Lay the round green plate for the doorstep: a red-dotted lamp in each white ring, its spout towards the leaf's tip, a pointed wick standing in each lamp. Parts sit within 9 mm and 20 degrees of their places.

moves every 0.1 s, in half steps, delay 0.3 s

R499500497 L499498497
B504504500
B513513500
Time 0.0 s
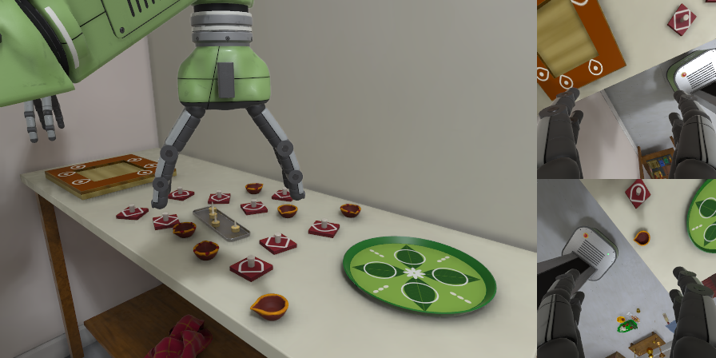C517 R489532350499600501599500515126t518426647i518574647m482574647r482426647e447498291 L363538480502600504535503406126t518574647i518426647m482426647r482574647e367494403

B524524500
B533532500
B536535500
B533533500
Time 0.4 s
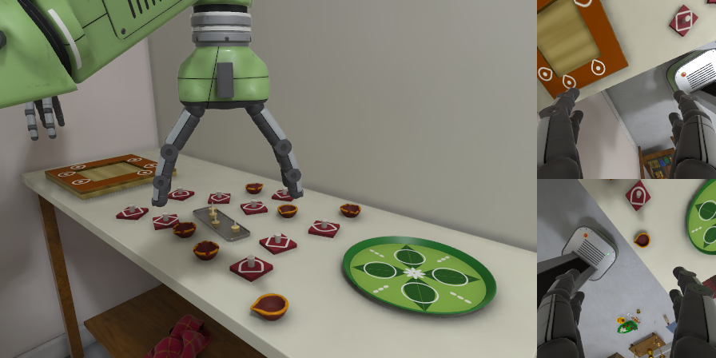C517 R488532353499600502599501515126t518426647i518574647m482574647r482426647e447498293 L362537483502600505535504406126t518574647i518426647m482426647r482574647e366494406

B524524500
B512512500
hold
hold
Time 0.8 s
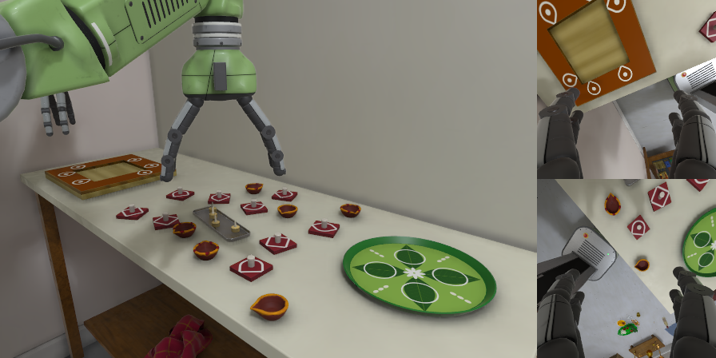C517 R484532376499600500599501515126t518426647i518574647m482574647r482426647e443498313 L358540506502600503535502406126t518574647i518426647m482426647r482574647e363494425

hold
hold
hold
hold
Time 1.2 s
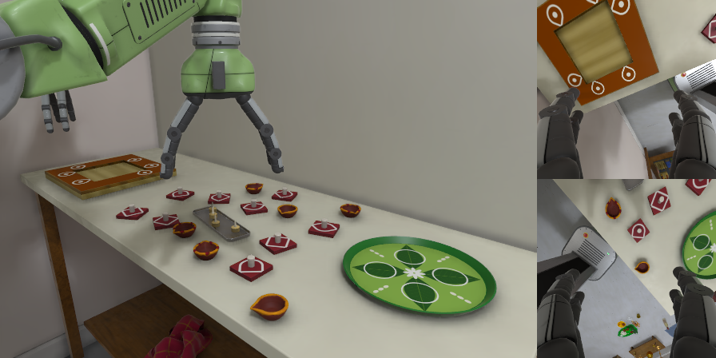C517 R484532374499600502599500515126t518426647i518574647m482574647r482426647e442498316 L358537505502600505535504406126t518574647i518426647m482426647r482574647e362494428

hold
hold
R502498489
hold
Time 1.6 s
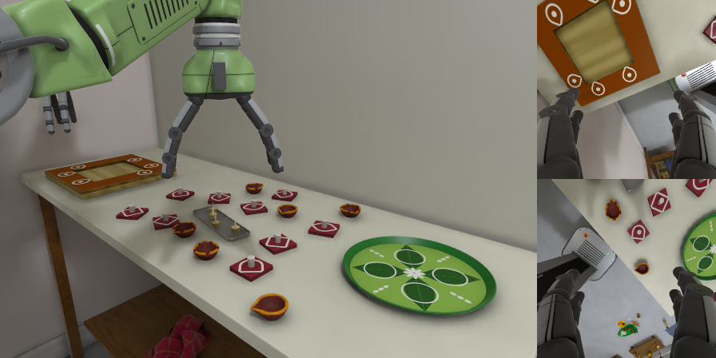C517 R484532377499600501599501515126t518426647i518574647m482574647r482426647e443498317 L358539507502600503535503406126t518574647i518426647m482426647r482574647e362494429

R501502498 L501500498
R499510502e502510501 L501512503e501510503
R499524502e500524500 L499526502e500524500
R498538499e500538500 L499538497e500538500
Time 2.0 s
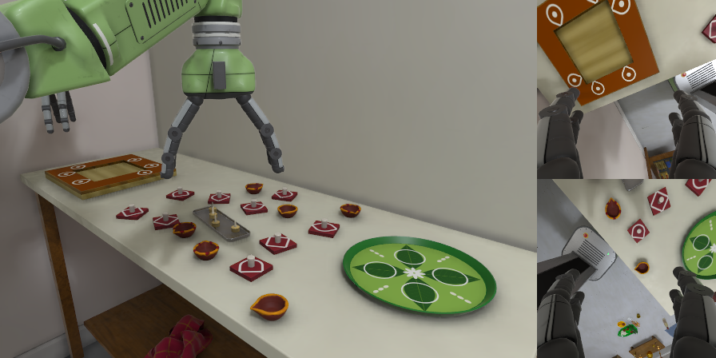C517 R484532376499600501599500515126t518426647i518574647m482574647r482426647e442498317 L358538506502600504535503406126t518574647i518426647m482426647r482574647e362494429

R499548497e500550500 L501544496e501546498
R501556496e500556500 L501550496e500552500
R501552496e500552500 L499550497e500550500
R501546496e500546500 L501544498e500546500
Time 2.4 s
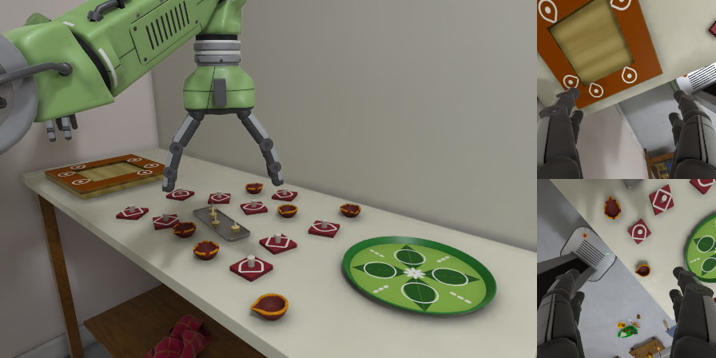C517 R484538376499600501599500515126t518426647i518574647m482574647r482426647e443502317 L358545506502600504535503406126t518574647i518426647m482426647r482574647e362499429

R501540498e500542500 L501540498e500542500
R499540497e502540501 L499538497e500542500
R499542497e500542500 L499540497e500542500
R499542497e500544500 L499542497e500544500
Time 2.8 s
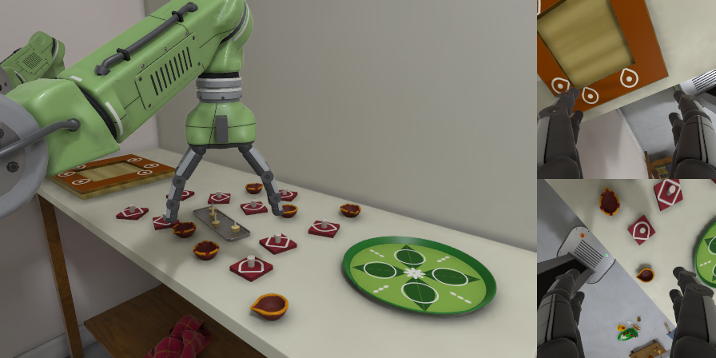C517 R484549376499600501599500515126t518426647i518574647m482574647r482426647e442513317 L358555506502600504535503406126t518574647i518426647m482426647r482574647e362509429

R501542498e502544501 L501542498e500544500
R501542498e502542501 L501540498e500544500
R499538497e500538500 L501534498e500540500
R499526497e501528503 L499524497e501532503
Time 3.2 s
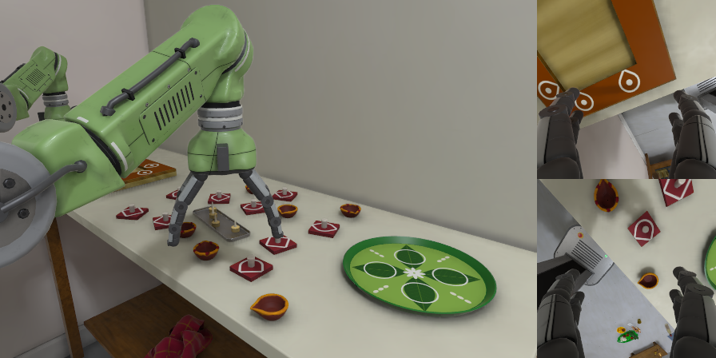C517 R484557376499600501599500515126t518426647i518574647m482574647r482426647e442522317 L358563506502600504535503406126t518574647i518426647m482426647r482574647e362518429

hold
Re501504503 Le501504503
hold
hold
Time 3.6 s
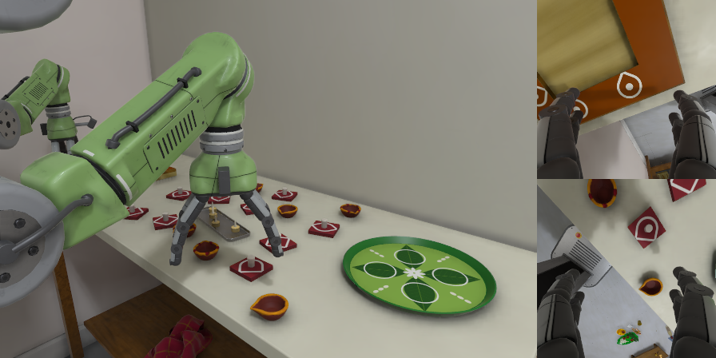C517 R484565376499600501599501515126t518426647i518574647m482574647r482426647e443530317 L358571506502600504535503406126t518574647i518426647m482426647r482574647e362527429

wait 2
R502502497499496497500
R502506497499488494500
R503508495495480492500
R505512496495472490500
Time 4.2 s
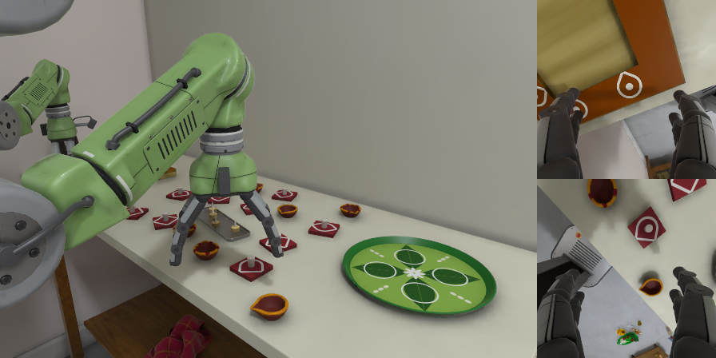C517 R484565376500600501599500515126t518426647i518574647m482574647r482426647e443531317 L358571506502600504535503406126t518574647i518426647m482426647r482574647e362527429

R507514497493462486500
R508514498493454481500
R512514500491446477500
R514516504488438475500
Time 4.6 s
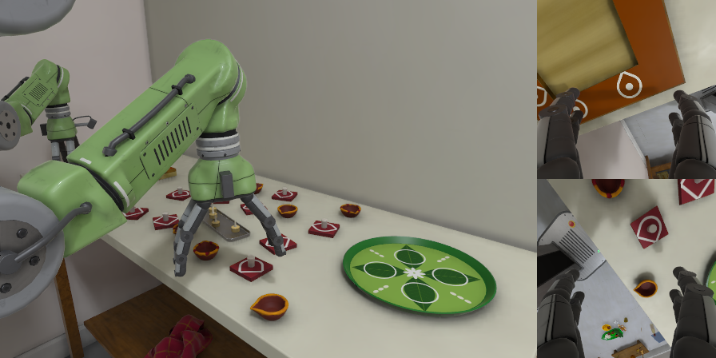C517 R485567376506600498595495532126t518426647i518574647m482574647r482426647e443532316 L358571506502600504535503406126t518574647i518426647m482426647r482574647e362527429

R515514510485430471500
R513510516483422467500
R512504525481416464500e507526478
R510500533479410460500
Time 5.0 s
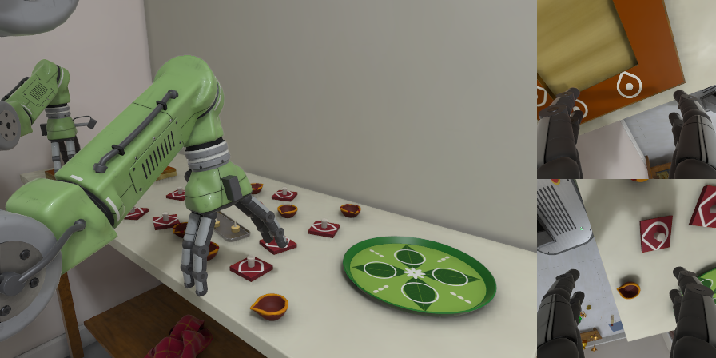C517 R488570377524597496571485568126t518426647i518574647m482574647r482426647e442535313 L358571506502600504535503406126t518574647i518426647m482426647r482574647e362527429

R505492544476404456500
R497484555475400450500 L501496498
R487476563475400443500
R478466570477400437500
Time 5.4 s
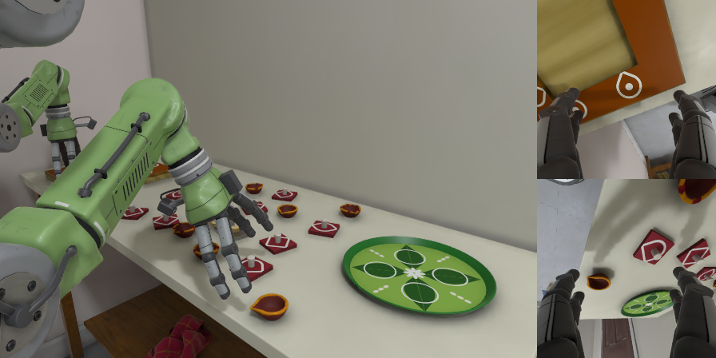C517 R491571383550587506512486598126t518426647i518574647m482574647r482426647e444540308 L358571506502600504535503406126t518574647i518426647m482426647r482574647e362528429

R471454574480406432500
R468442575486418426500
R467430572495430420500
R467420569504442421500
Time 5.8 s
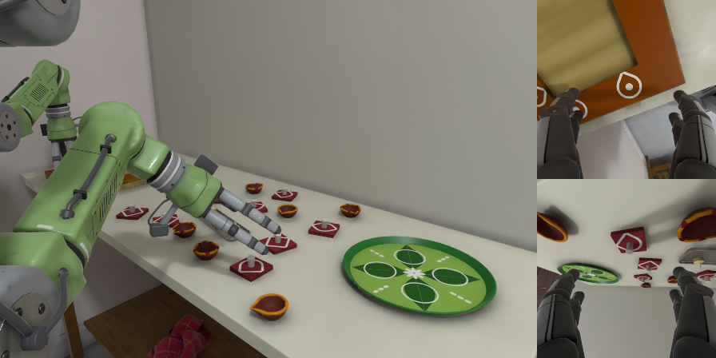C517 R488564398567564536442515580126t518426647i518574647m482574647r482426647e448542302 L358571506502600504535503406126t518574647i518426647m482426647r482574647e362528429

R467416565511454424500
R464414558519462427500
R457420555522464430500
R446432553518462435500
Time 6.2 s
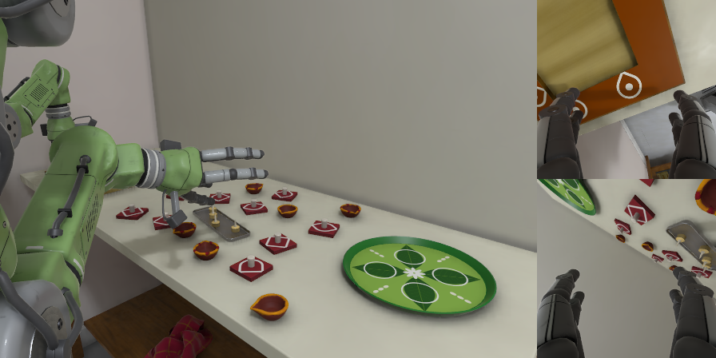C517 R481548415569527568432556547126t518426647i518574647m482574647r482426647e453544298 L358571506502600504535503406126t518574647i518426647m482426647r482574647e362528429

R437446549513460439500
R429462547508458443500
R424478543501458443500e485506509
R424490539493458445500e483498511
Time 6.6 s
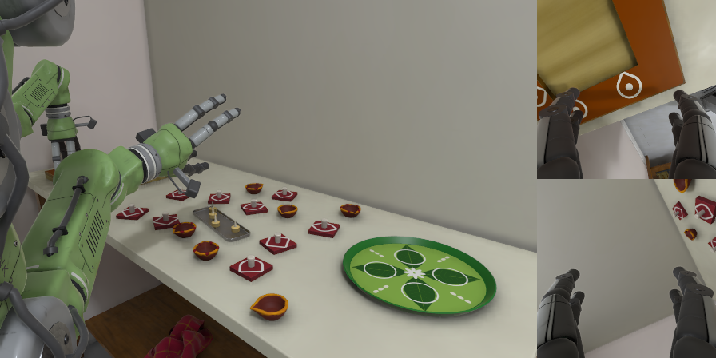C517 R470531428551487585454580539126t518426647i518574647m482574647r482426647e453547299 L358571506502600504535503406126t518574647i518426647m482426647r482574647e362528429

R429498532488460445500e483500511
R437504523486464445500
R446510517484468444500
R456512509485468442500e485504516
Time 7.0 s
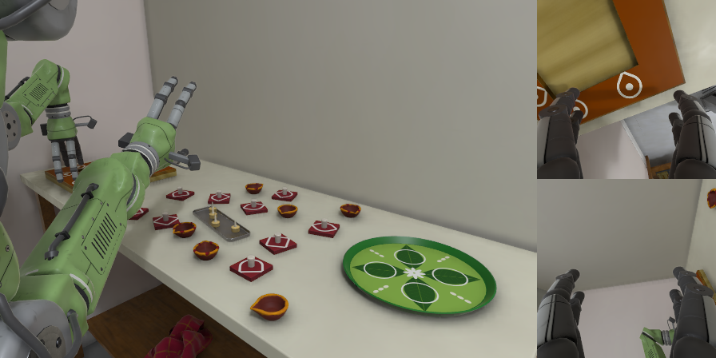C517 R453526437515475596481594528126t518426647i518574647m482574647r482426647e450549300 L358571506502600504535503406126t518574647i518426647m482426647r482574647e362527429

R466518501484470444500e485510519
R476526496481474445500e488510518 Le499500502
R487532491480476444500e490504520
R497536486480478444500e490504520 Le500496500
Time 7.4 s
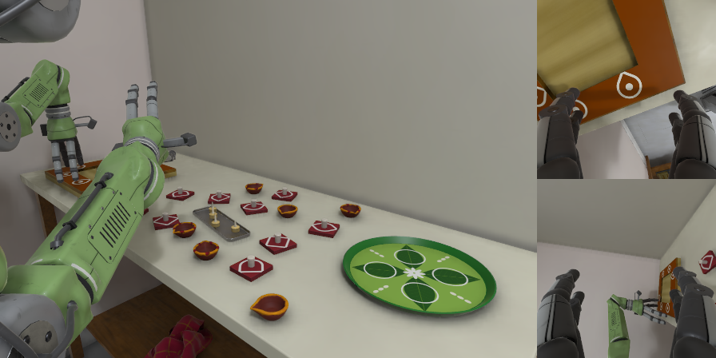C517 R440530441483486598516597517126t518426647i518574647m482574647r482426647e447549303 L358571506502600504535503406126t518574647i518426647m482426647r482574647e362528429

R506540480478480445500e492502519
R514542475479482448500
R520540473479482448500
R528538468478484450500
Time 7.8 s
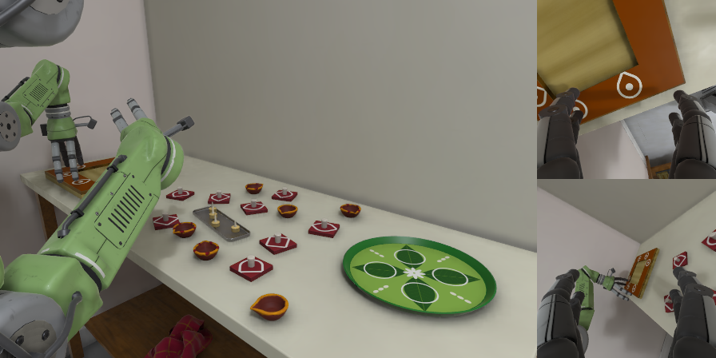C517 R437536440467507594548587510126t518426647i518574647m482574647r482426647e445550306 L358571506502600504535503406126t518574647i518426647m482426647r482574647e362527429

R535536465478486452500
R540532464479486455500
R543528464480488458500
R546522463481490459500
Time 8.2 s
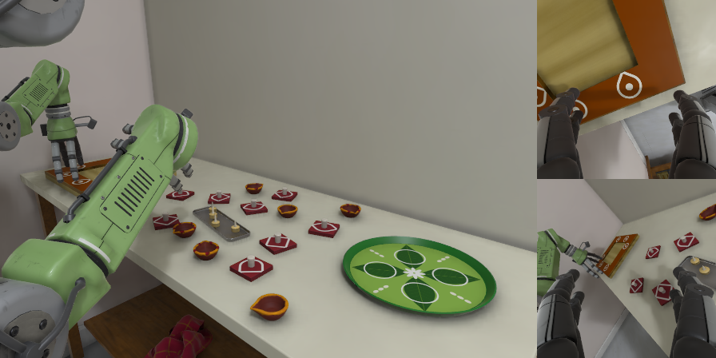C517 R442547433465538586579561506126t518426647i518574647m482574647r482426647e444549309 L358571506502600504535503406126t518574647i518426647m482426647r482574647e362527429

R548518462482492462500
R548516462482492465500
R546514463482494469500
R544510466483496472500
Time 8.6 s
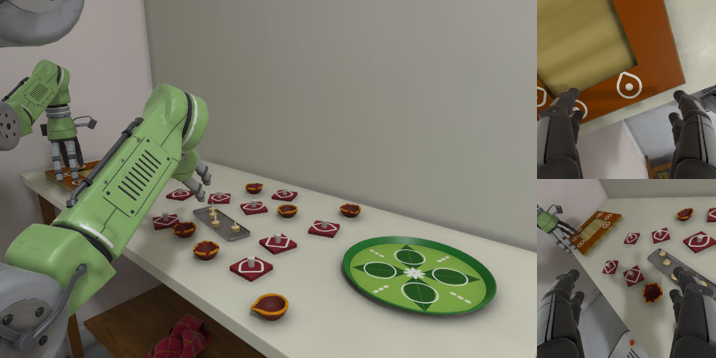C517 R451553426473559576593535506126t518426647i518574647m482574647r482426647e443547311 L358571506502600504535503406126t518574647i518426647m482426647r482574647e362527429

R540506469486496474500
R536504471488496478500
R531502475488498482500
R526502479490500486500
